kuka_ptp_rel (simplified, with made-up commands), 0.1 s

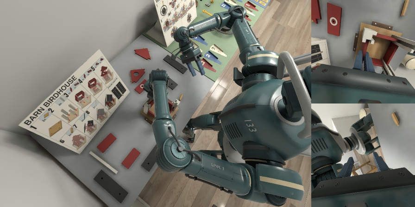R joints 87 75 -94 113 -36 97 -11, 257 -240 181, -66 55 -52, 39 -33 -86, 59. L joints 100 -1 -106 77 -77 77 -39, 450 -72 102, 0 0 -100, -91 41 0, 7. Torso joints 403. Base. Camera 443 249 819, -1 -38 -92, -97 -21 10

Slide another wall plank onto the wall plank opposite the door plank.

L: GRIP(19.8)
